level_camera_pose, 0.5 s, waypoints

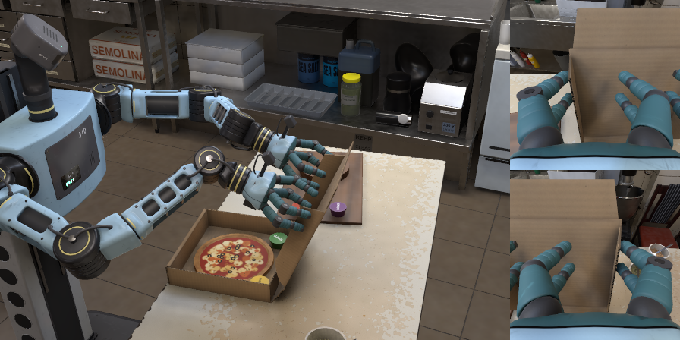R 68 721 1040, 89 39 -24, -26 0 -97, 64, tips 19 -40 131, 19 40 131, -19 40 131, -19 -40 131. L 116 721 1194, 86 39 -32, -35 0 -94, 63, tips 19 40 131, 19 -40 130, -19 -39 131, -19 40 131. Base. Camera 961, -3 51 86, 100 5 0
R517680510589539476474500403064t500500500i500500500m500500500r500500500 L529680549586539468465500406063t500500500i500500500m500500500r500500500 B500500500

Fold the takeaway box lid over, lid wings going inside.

R496678517596526489488500401049i500496501m500494500 L508678556585527454452500412049t500501499i500505500m500506500r500501500
